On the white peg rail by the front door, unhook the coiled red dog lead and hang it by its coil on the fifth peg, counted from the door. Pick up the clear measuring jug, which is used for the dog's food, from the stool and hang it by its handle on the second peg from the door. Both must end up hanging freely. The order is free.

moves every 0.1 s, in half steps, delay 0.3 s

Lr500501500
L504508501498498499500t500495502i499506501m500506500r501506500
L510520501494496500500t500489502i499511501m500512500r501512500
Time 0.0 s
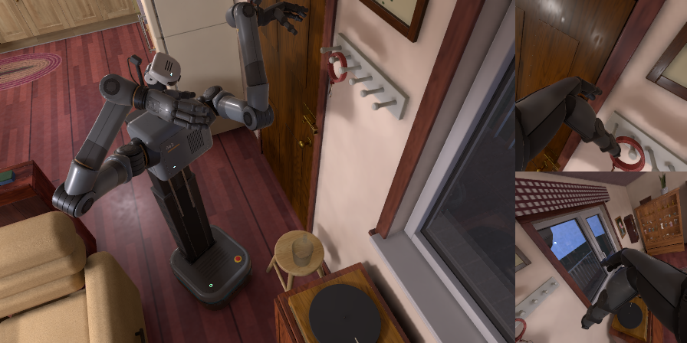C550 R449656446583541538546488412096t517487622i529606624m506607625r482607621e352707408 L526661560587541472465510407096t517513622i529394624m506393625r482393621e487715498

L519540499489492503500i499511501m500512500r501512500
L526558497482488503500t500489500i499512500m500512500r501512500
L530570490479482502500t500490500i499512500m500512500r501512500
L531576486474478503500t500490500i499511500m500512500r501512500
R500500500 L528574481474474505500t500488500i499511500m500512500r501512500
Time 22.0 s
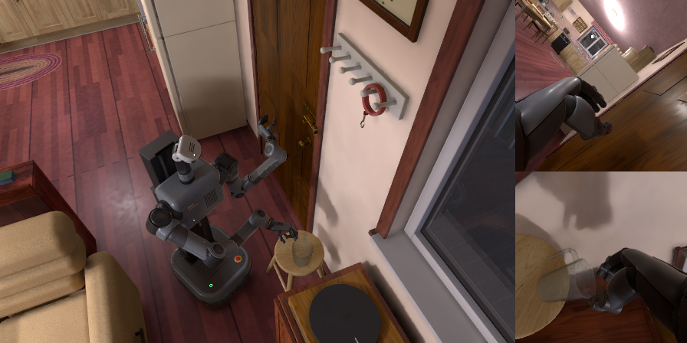C550 R517937498531584455595474518044t517517624i526577625m506577625r487540567e428873445 L497841633543497590590507457030t517477623i526431624m506430625r485430621e446914570

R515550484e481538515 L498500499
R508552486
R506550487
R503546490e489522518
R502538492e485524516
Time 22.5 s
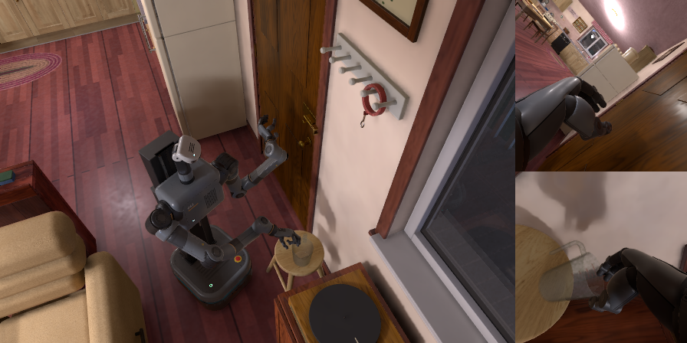C550 R520949493532584456594474520044t517517624i526577625m506577625r487540567e423883449 L497841633543497590590507457030t517477623i526431624m506430625r485430621e446915570

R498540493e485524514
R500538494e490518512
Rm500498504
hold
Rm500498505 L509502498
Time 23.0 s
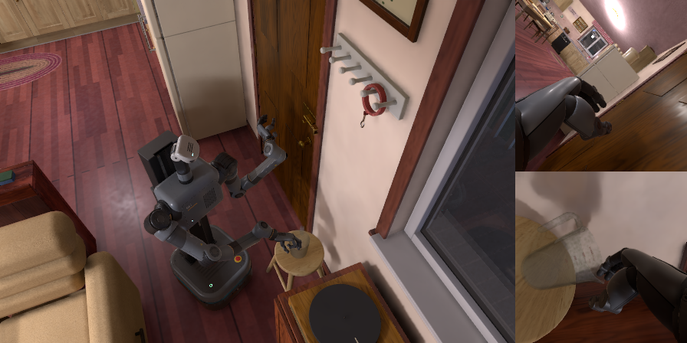C550 R521954492536582455593470520045t517517624i526577625m506579621r487540567e420887452 L495840633543497590590507457030t517477623i526431624m506430625r485430621e445914570

Rm500498505 L509502498
R499522496
R499508496m500498505
R501484498m500498504
R499464504
R493458523m500499500
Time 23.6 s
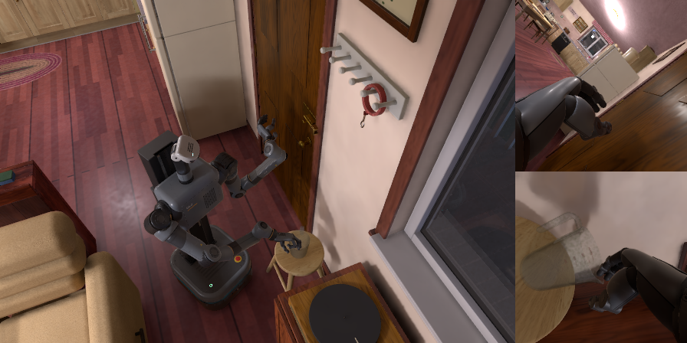C550 R521953492536582455593470520045t517516624i526577625m506578624r487540567e420887451 L496841633543497590590507457030t517477623i526431624m506430625r485430621e445915570

R485470544499502502500m500500498e512492516
R484484556499504502500m500501497 L498500501
R485496558499506502500
R487500546
R491500533500502500500
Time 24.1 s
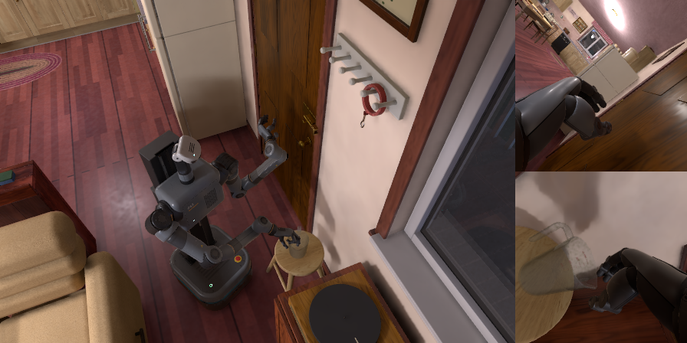C550 R519946500532584456595474519044t517516624i526577625m506576626r487540567e422886452 L497841633543497590590507457030t517477623i526431624m506430625r485430621e446914570

R496500515
R498500506
hold
hold
R497514497500496500500 L500500500
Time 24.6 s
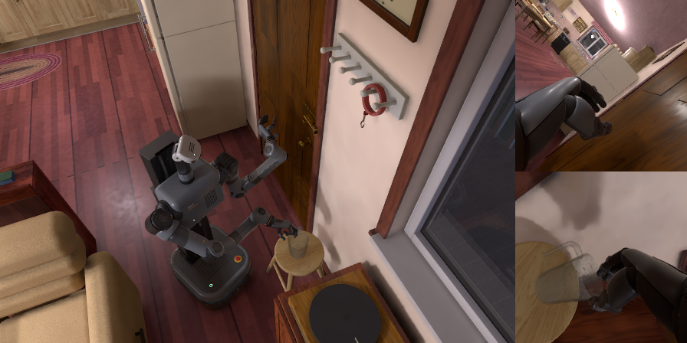C550 R517946507531584455595474517044t517516624i526577625m506577625r487540567e422887458 L497841633543497590590507457030t517477623i526431624m506430625r485430621e446914570

R496530491500490500500
R496544484500484500500
R496548484500482500500
R496544486500484500500e481518488
R495534488500488500500e482518491
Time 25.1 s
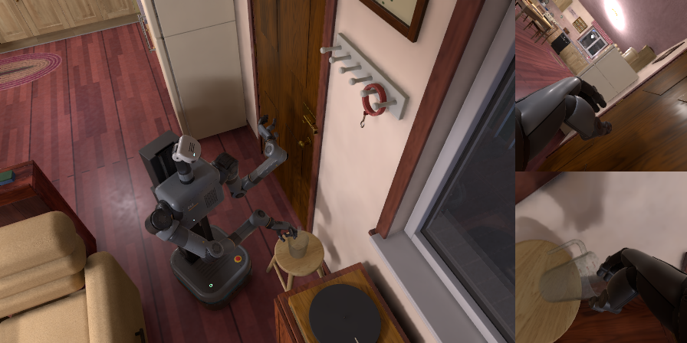C550 R516953505535584457593474525044t517516624i526577625m506577625r487540567e421888456 L497841633543497590590507457030t517477623i526431624m506430625r485430621e446914570

R497518495
R499506498
hold
hold
Rt500503500i500497500m500497500
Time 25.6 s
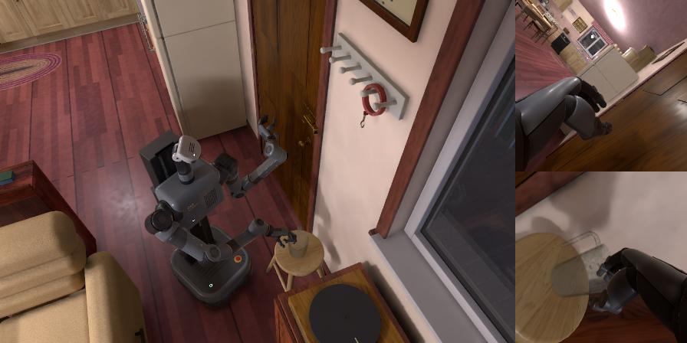C550 R515959503537584460591474531044t517516624i526577625m506577625r487540567e418891454 L497841633543497590590507457030t517477623i526431624m506430625r485430621e446915570

Rt500506500i500495500m500495500
Ri500495500m500495500
Rt500505500i500495500m500495500
Rt500505500i500495500m500495500
Rt500505500i500495500m500495500
Rt500505500i499495500m500495500
Rt500505500i499495500m500495500
